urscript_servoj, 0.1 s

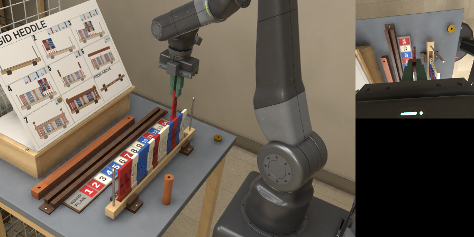R joints 16 30 94 0 55 -106, 467 -186 162, 0 0 -100, -100 1 0, 7. Torso joints 503. Base. Camera -11 744 801, 36 -73 -58, -86 -50 9
servoj([0.2809, 0.5235, 1.6479, -0.0042, 0.9658, -1.8414])
rq_move(239)
set_torso([0.503])
set_base([0.000, 0.000, 0.0000])

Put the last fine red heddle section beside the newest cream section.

servoj([0.2522, 0.4560, 1.7690, -0.0009, 0.9168, -1.8155])
rq_move(255)
set_base([0.000, 0.000, -0.0005])
